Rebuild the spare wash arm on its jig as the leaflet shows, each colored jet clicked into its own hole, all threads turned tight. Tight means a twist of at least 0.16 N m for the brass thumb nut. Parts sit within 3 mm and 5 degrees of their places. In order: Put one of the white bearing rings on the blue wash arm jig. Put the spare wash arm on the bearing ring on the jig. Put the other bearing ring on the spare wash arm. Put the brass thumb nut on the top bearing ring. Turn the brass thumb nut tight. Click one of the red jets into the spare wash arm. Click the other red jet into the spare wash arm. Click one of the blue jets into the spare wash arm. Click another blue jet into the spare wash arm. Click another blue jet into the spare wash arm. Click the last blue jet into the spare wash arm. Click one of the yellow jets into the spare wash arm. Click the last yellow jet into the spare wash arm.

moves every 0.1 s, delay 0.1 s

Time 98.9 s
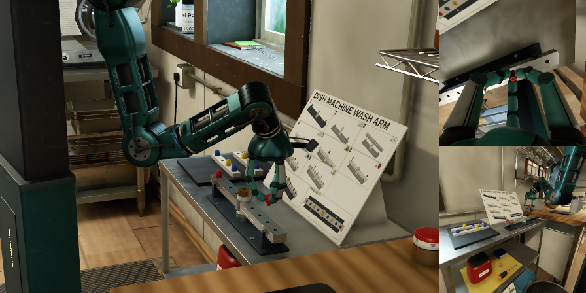C517 R533629573500600502444502417010t500487652i512507651m488507652e467598578

R505504457499504500500
R503504473
R502503488
hold
hold
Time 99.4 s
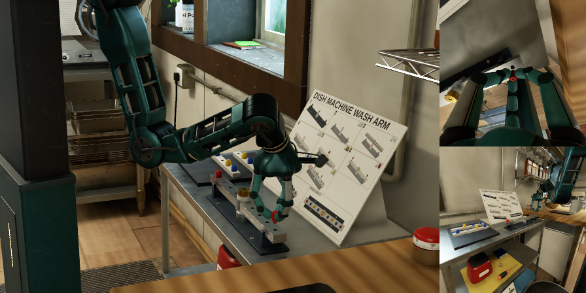C517 R534630560500600501441501419010t500487652i512507651m488507652e470597574

hold
R501505500
R502511500
R501515501
R500516501
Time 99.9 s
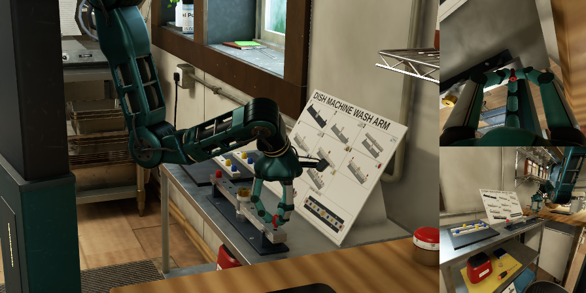C517 R535634560500600501441501419010t500487652i512507651m488507652e469598575

R500515501
R500512500
R500511500
hold
R500504500
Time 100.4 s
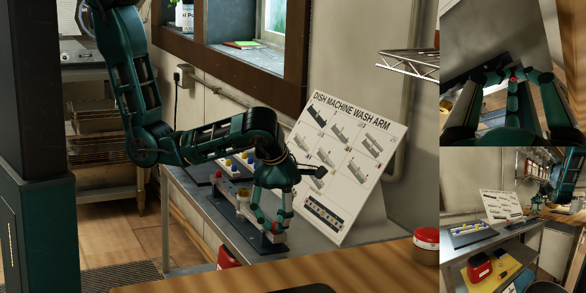C517 R535637560502600501441501419010t500487651i512507651m488507651e468598575

R500498500
R500495500
R500494500
hold
hold
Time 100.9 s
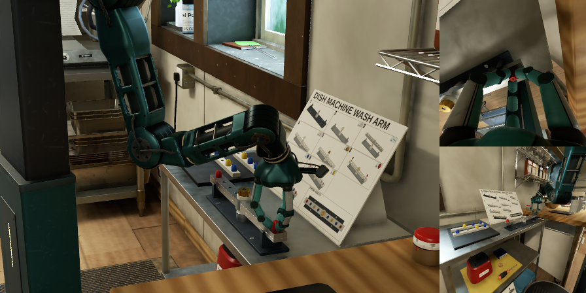C517 R535636560500600501441501419011t500487652i512507651m488507652e468598575

Rt500515492i481489488m519489488
R500495500t500505498i493496497m507496497
R500487500t500499500i501500500m499500500
R500479503t500499500
R499479522500497500500t500497500i503502500m498501500
R498485544500493501500t500493501i506503501m494503501
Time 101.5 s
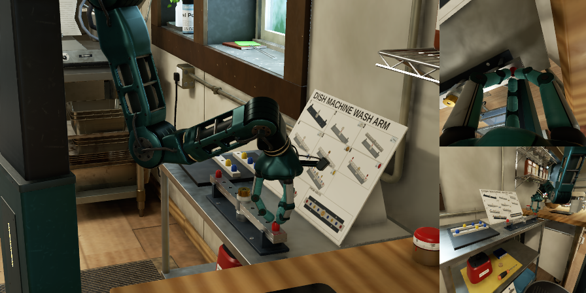C517 R535630562501600501441501419011t500486652i512507651m488507652e470597575

R498491557500490501500i505503501
R498497563500489500500i504502501
R497499564501489500500t500498500m498501500
R497500564501490500500
R498500563501490500500
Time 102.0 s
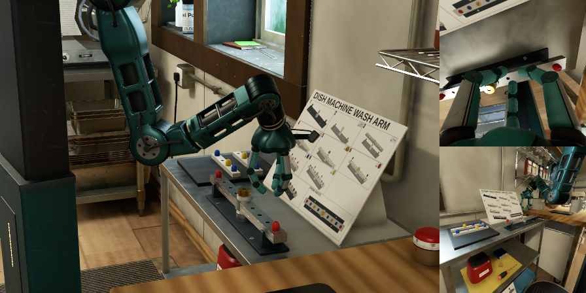C517 R534626594500600500458500409024t500479652i517510652m482510652e468598584

R498501563501489500500
R498501564501489500500
R498501564501489500500
R499500564501489500500
R498500564501489500500
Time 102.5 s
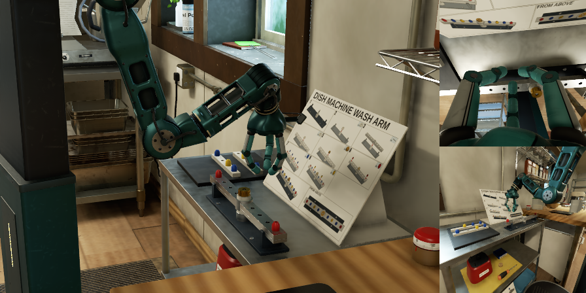C517 R534626629500600500477500403025t500479652i518510652m482510652e474596594

R498501564501490500500
R499501564501490500500
R499501564501489500500
R499504563501489500500
R499512558501490500500
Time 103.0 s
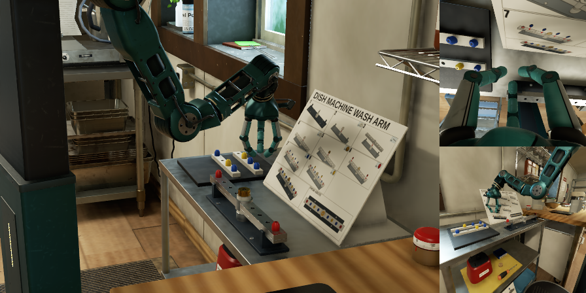C517 R533627664500600500497500400025t500479652i518510652m482510652e483589611

R499520551501491499500
R500522533501494499500
R500520515
R501512504
hold
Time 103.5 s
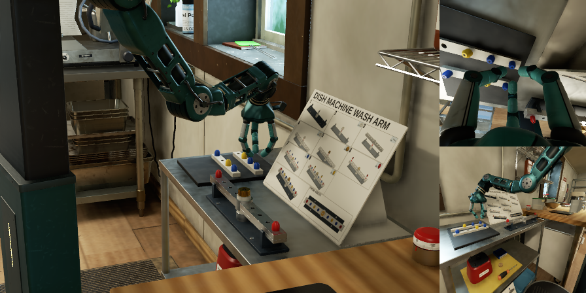C517 R532636683500600500508500400025t500479652i518510652m482510652e486584620

hold
hold
R501508500
R501515500
R500517500
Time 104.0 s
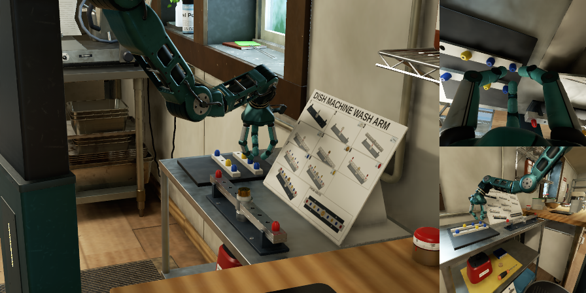C517 R533639683500600500508500400025t500479652i518510652m482510652e486584619

R500516500
R500510500
hold
hold
hold
Rt500503500i498499500m502499500
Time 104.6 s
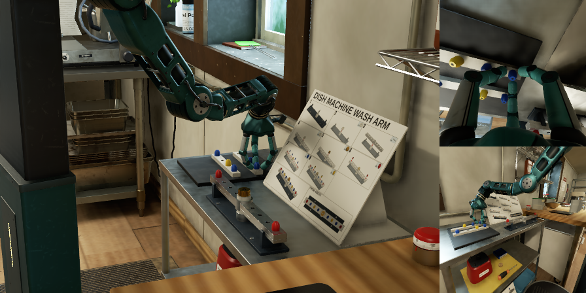C517 R533644683500600500508500400025t500479652i518510652m482510652e486584620

R500500500500499500500t500505500i496497500m504498500
Rt500505500
Rt500505500i495497500m504498500
Rt500505500i495497500m504498500
Rt500501500i499500500m504498500
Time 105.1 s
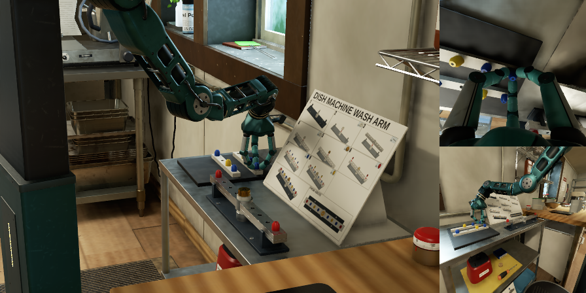C517 R533644683500600501509500400014t500485653i513508653m486508653e486584620

Rt500505498i493496496m506497497
R500499500t500513493i483490489m516491490
R500491500500501500500t500519489i476486483m522487484
R500480497500502500500t500515492i481489488m518490489
R500470482500506500500m517490489
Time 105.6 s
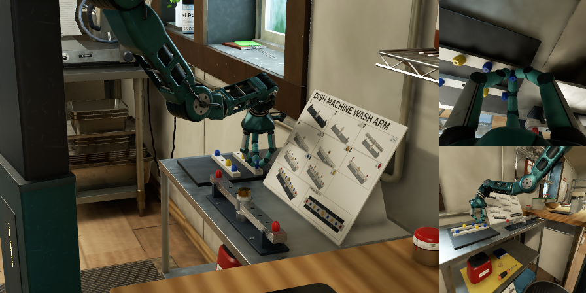C517 R533640683500600501508501400011t500487652i512507652m488507652e486584619

R500465464500511500500t500515492i480488487m518490488
R500473448500517501500t500517490i478487485m521488486
R500486439500520501500t500519489i476486483m523487484
R500495435499522501500i474485482m524486483
R500499434499522500500
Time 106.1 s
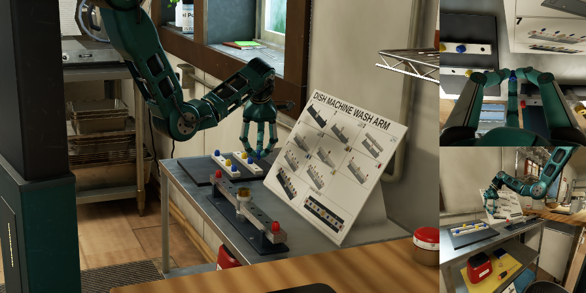C517 R532628655500600502476502403011t500487652i512507652m488507652e477594603

R499501434499522500500
R499501434499522501500
R500501434499522501500
R500501434498522500500
R500501434498522500500
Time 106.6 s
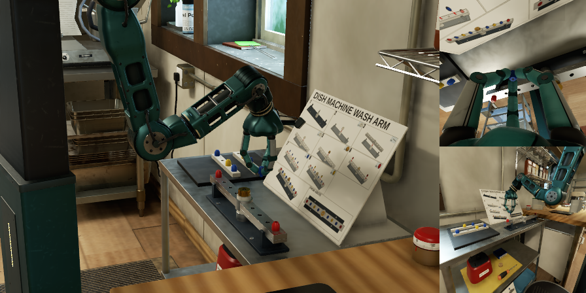C517 R532628619501600501439501421010t500487652i512507652m488507652e463599588

R500501434499522500500
R500501434499522500500
R500501434499522500500
R500502435499522501500
R501503440499520501500
